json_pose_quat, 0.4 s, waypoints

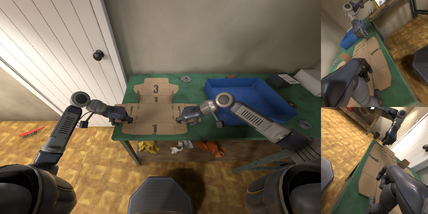R 420 -138 32, 1 10 -99, 9 99 10, 30, tips 16 16 107, 16 78 107, 6 44 74, -10 40 66, -22 39 59. L 420 204 33, 1 -11 -99, -9 99 -11, 30, tips 16 -16 107, 16 -78 107, 6 -44 74, -10 -40 66, -22 -39 59. Base. Head 0 50. Camera 110 0 554, 64 0 -77, 0 -100 0
{"right": {"position": [0.420, -0.138, 0.032], "rotation": [0.000, 0.044, 0.998, 0.052], "gripper": 0.030, "thumb": [0.016, 0.016, 0.107], "index": [0.016, 0.078, 0.107], "middle": [0.006, 0.044, 0.074], "ring": [-0.010, 0.040, 0.066], "little": [-0.022, 0.039, 0.059]}, "left": {"position": [0.420, 0.204, 0.033], "rotation": [0.004, -0.047, 0.997, -0.054], "gripper": 0.030, "thumb": [0.016, -0.016, 0.107], "index": [0.016, -0.078, 0.107], "middle": [0.006, -0.044, 0.074], "ring": [-0.010, -0.040, 0.066], "little": [-0.022, -0.039, 0.059]}, "base": [0.000, 0.000, 0.000], "head": [0.000, 0.871]}

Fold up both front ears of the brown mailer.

{"right": {"position": [0.420, -0.134, 0.008], "thumb": [0.016, 0.016, 0.106], "little": [-0.022, 0.039, 0.060]}, "left": {"position": [0.421, 0.200, 0.008], "little": [-0.022, -0.039, 0.060]}}
